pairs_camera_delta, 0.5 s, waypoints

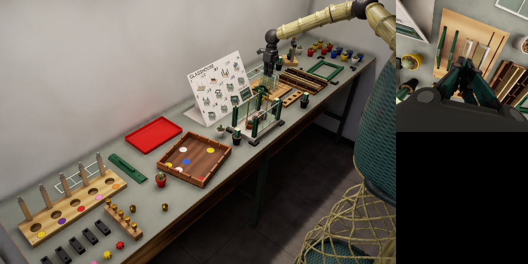R 426 -358 2071, 3 77 64, 69 -48 54, 2. Base. Camera 1134, 0 -79 -62

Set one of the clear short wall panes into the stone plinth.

position x=-13 y=-100 z=-117 rotation rx=+0.1 ry=+0.0 rz=-0.1 grip=-2 | base forward=+0 left=+0 turn_left=+0.0
